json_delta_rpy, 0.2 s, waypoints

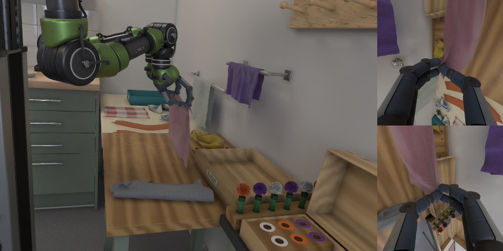R 442 40 245, 68 1 -74, 74 0 68, 0, tips 0 -5 142, 12 6 144, -12 6 145. L 440 240 246, 68 0 -73, -73 0 -68, 0, tips 0 5 143, 12 -8 146, -12 -7 145. Camera 199 -919 455, 25 93 -28, 97 -23 10

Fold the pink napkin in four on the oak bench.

{"right": {"position": {"x": 32.0, "y": -21.1, "z": 11.3}, "rotation": {"roll": -0.2, "pitch": -2.3, "yaw": -0.5}, "thumb": {"thumb_x": 0.0, "thumb_y": 9.7, "thumb_z": -5.0}, "index": {"index_x": 0.0, "index_y": -8.2, "index_z": -2.9}, "middle": {"middle_x": 0.0, "middle_y": -7.2, "middle_z": -3.2}}, "left": {"position": {"x": 31.9, "y": -21.1, "z": 9.9}, "rotation": {"roll": -0.2, "pitch": -2.1, "yaw": 0.0}, "thumb": {"thumb_x": 0.0, "thumb_y": -10.2, "thumb_z": -5.2}, "index": {"index_x": 0.0, "index_y": 10.1, "index_z": -4.4}, "middle": {"middle_x": 0.0, "middle_y": 10.3, "middle_z": -4.5}}}
